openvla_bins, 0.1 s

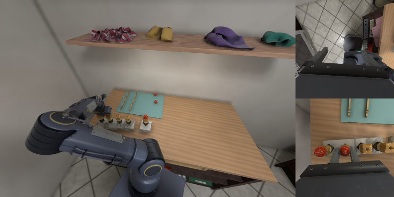R -313 123 772, 2 45 89, 100 3 -3, 31. L -466 301 105, 0 73 69, 44 -62 65, 110. Base. Head -64 43. Camera 1576, 0 -73 -69

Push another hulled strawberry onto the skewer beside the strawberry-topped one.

128 128 128 128 128 128 97 128 128 128 128 128 128 255 128 128 128 128 128
